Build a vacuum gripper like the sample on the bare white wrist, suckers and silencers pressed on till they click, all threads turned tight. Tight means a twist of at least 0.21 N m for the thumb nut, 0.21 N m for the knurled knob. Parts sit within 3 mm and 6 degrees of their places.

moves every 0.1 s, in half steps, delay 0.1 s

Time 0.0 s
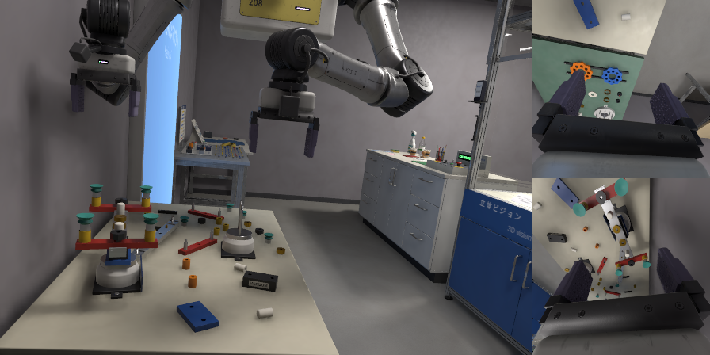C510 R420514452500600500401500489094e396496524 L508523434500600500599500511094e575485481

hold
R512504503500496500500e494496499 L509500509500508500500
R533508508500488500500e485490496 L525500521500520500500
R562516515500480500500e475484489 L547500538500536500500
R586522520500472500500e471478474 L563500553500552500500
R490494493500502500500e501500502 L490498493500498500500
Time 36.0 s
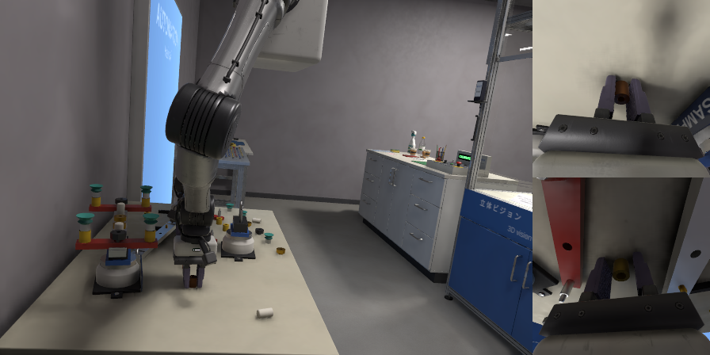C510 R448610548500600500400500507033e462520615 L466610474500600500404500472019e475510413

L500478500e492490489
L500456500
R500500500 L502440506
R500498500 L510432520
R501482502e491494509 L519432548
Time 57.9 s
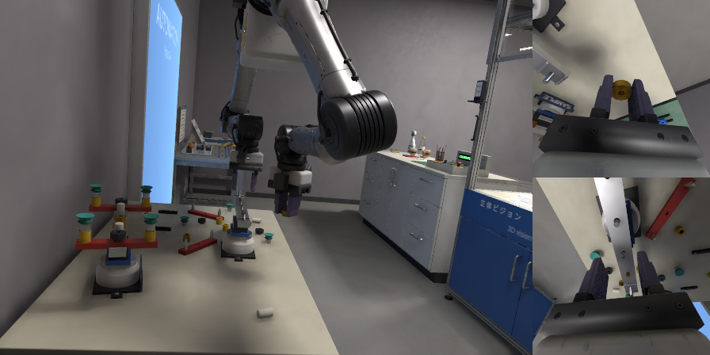C510 R489564544500600495400500491043e473518624 L517567495500600500578500437025e536506414

R507508606501504502500 L438500581e475556585
R509514609503504500500 L438500581e470552588
R511518608502504499500 L438500581e467546588
R510520606502504499500 L438500579e464540587
R508522607503504500500 L443498575e462532581
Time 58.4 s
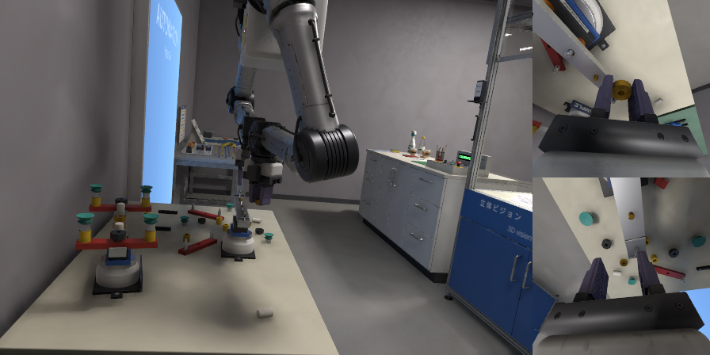C510 R492567573501600497400500495043e475500649 L500567517500600500578500437025e529521438

R507532603501504502500 L454498560
R509546595500506500500 L467500543
R507566579502506499500 L481500526
R504582561503504500500 L488500514
R503596535503504500500 L493500505
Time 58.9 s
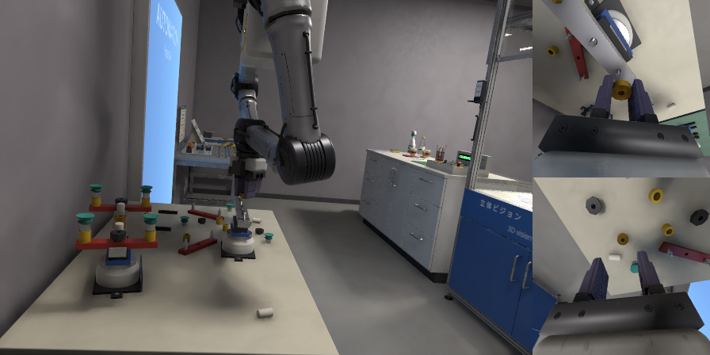C510 R493580598500600499400500499043e477484661 L490567530500600500578500437025e522526454

R503600518 L497500502
R501586504502502499500
R500566503502502499500e496538471
R498540501500502500500
R498518501
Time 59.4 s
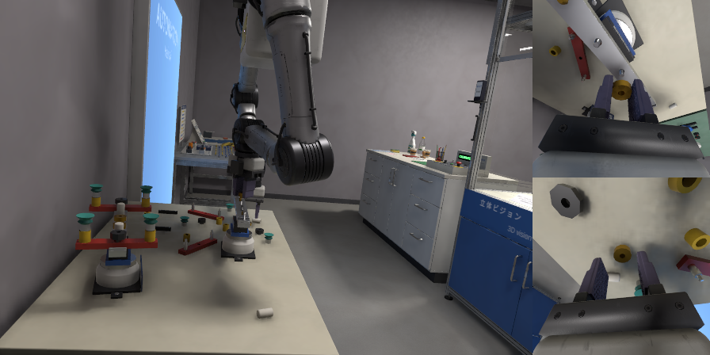C510 R494603602500600500400500502043e478495654 L489567530500600500578500437025e521527456

R501506502
hold
hold
hold
L500512500
L501526502
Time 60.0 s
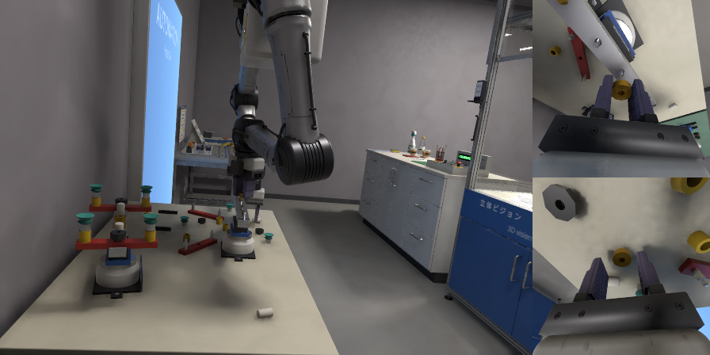C510 R494604602500600500400500502043e478496653 L489567531500600500578500437025e521527456

L501528502
L500522500
L500516500
L500514500
L500508500502500499500
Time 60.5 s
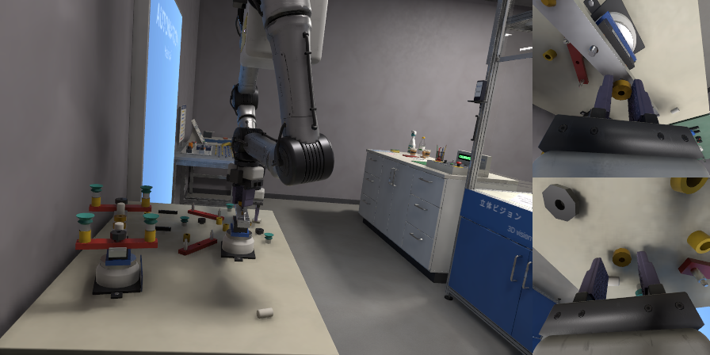C510 R494604602500600500400500502043e478496653 L490573531500600499578500437025e521527455

L500502500
hold
hold
L500506500e493502497
L500510500500508500500
L501506502500544500500
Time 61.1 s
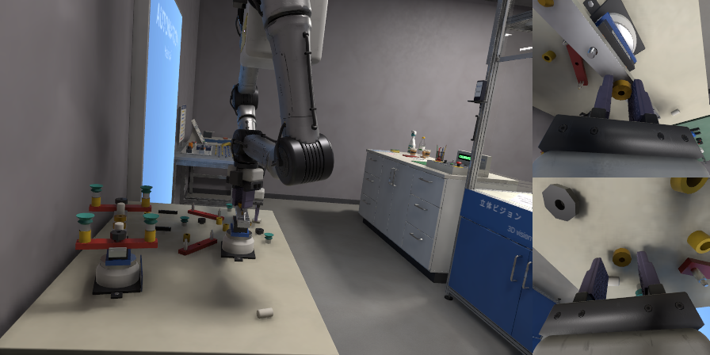C510 R494604602500600500400500502043e478496653 L490575531500600500578500437025e520527455

L501504502500584500500e433510479
R500500500 L501504502500604500500
L501504502500606500500e412504480
L501504502500606500500
L501504502500608500500
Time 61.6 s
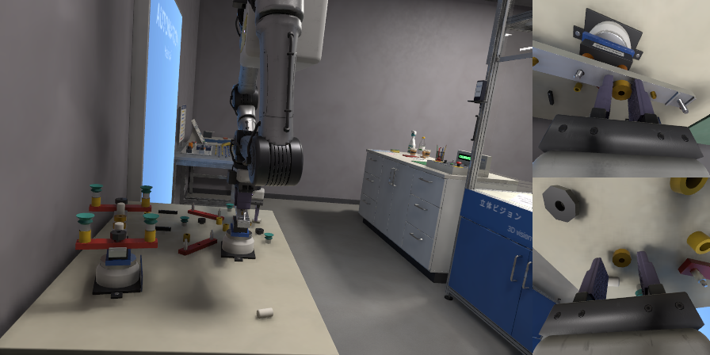C510 R494604602500600500400500502043e478496653 L489575531500600500517500402025e504529450

L501504502500608500500e410494495
L501504502500608500500
L501504502500606500500e409488506
L501504502500606500500
L501504502500608500500
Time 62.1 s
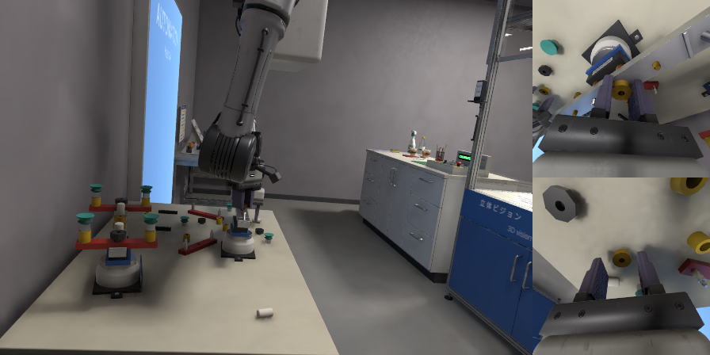C510 R494604602500600500400500502043e478496653 L490575531500600500420500440025e475526450

L501504502500608500500e415474522
L501504502500608500500
L501504502500608500500
L500502500500606500500e420464540
L500502500500606500500
